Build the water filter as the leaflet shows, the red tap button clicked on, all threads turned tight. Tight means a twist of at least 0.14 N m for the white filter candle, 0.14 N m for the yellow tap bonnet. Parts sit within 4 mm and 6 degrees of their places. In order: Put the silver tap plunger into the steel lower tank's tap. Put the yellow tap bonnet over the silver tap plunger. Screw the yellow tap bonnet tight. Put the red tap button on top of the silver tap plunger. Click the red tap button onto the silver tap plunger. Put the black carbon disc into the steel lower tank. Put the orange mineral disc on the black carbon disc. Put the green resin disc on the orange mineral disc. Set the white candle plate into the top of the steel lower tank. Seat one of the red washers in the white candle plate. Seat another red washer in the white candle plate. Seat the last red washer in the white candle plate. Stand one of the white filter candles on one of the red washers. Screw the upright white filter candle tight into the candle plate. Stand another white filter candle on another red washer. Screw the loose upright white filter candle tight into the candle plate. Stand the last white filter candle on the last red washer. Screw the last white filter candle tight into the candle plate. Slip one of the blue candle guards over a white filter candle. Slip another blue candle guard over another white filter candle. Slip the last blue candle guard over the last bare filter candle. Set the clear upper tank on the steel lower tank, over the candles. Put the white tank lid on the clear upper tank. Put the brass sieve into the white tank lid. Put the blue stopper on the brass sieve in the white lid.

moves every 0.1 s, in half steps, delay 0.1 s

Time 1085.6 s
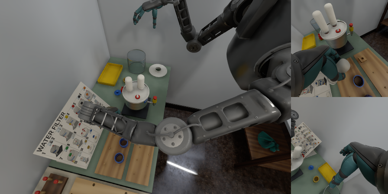C556 R502597442476597496404475484096t515488623i521606624m504606625r487607622e589629451 L466670325522594473479478405038t515480624i523426625m506427625r490457556e523594280

L515462527501470475500
L514462529504470474500
L515464527506470474500e500496496
L517468528508470475500e502498490
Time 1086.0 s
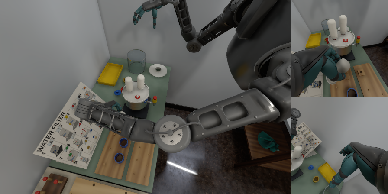C556 R502597442476597496404475484096t515488623i521606624m504606625r487607622e589629451 L470662331544588483497482402038t515480624i523426625m506427625r490457556e523593280

L517468528507470477500
L518468531509470476500
L518470531509470476500
L521470530511470477500
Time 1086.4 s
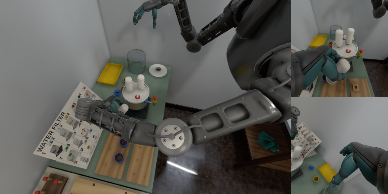C556 R502597442476597496404475484096t515488623i521606624m504606625r487607622e589629451 L474655338561579499515487402038t515480624i523426625m506427625r490457556e524595277

L520470531511470477500
L522474532513470477500
L523474535515468478500
L525476535515468478500
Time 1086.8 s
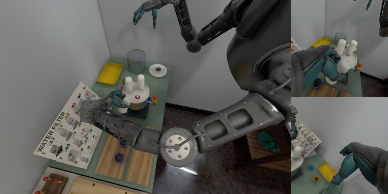C556 R502597442476597496404475484096t515488623i521606624m504606625r487607622e589629451 L479649345571568519534491406038t515480624i523426625m506427625r490457556e529598270

L527476536516470481500
L528478539516470481500e532518463
L530480540518470481500e534518464
L531486542520470482500
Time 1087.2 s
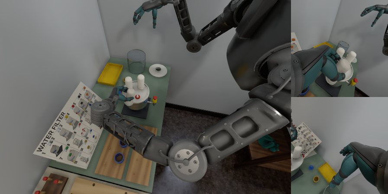C556 R502597442476597496404475484096t515488623i521606624m504606625r487607622e589629451 L484644353573555540551495414038t515480624i523427625m506427625r490457556e534602265

L532492545519470484500
L533504543519472484500
L527516534516476487500
L517524522513482490500
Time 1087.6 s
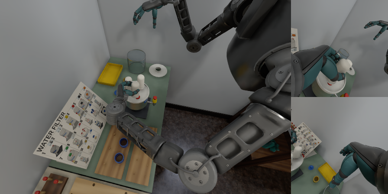C556 R502597442476597496404475484096t515488623i521606624m504606625r487607622e589629451 L491643364568538563569498427038t515480624i523427625m506427625r490457556e544609259

L509522510509488495500
L502516501505494498500
hold
hold
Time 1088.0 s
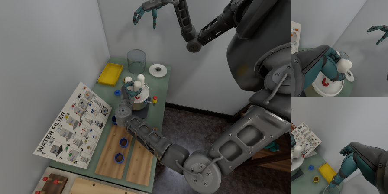C556 R503597442476597496404475484096t515488623i521606624m504606625r487607622e589629451 L493646366564532570574500433038t515480624i523427625m506427625r490457556e547612260

L499500502500500500500
hold
L499502502497500501500
L497504501495500502500
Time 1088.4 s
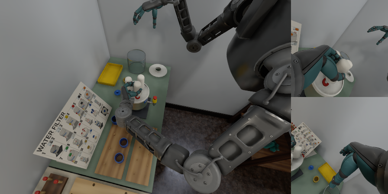C556 R503597442476597496404475484096t515488623i521606624m504606625r487607622e589629451 L493646366564532570574499433038t515480624i523427625m506427625r490457556e546612260

L497506501
L498508499
L500512500
L500512500
